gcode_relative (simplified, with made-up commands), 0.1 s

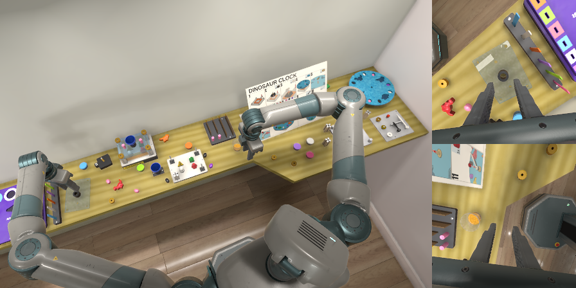R 499 -163 962, 0 0 -100, -100 3 0, 34. L 670 586 935, 0 0 -100, 55 83 0, 42. Base. Camera 61 143 2041, 44 -16 -88, -40 -92 -3

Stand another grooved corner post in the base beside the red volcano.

T1 G91 G1 X-4.2 Y-23.5 Z0.3
